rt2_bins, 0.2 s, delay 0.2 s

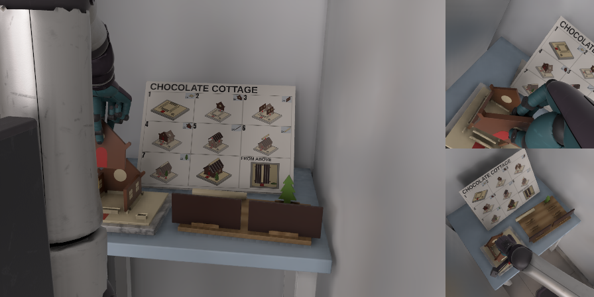R 505 168 196, -1 7 -100, 100 8 0, 3, tips 14 36 124, 24 53 126, 7 55 125, -10 42 56, -22 42 51. Base. Camera -307 -244 430, 94 18 -28, 19 -98 2

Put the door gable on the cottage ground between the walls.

0 128 129 110 128 128 128 255 128 128 128 128 128 128 128 128 128 128 128 128 128 128 128 128 128 128
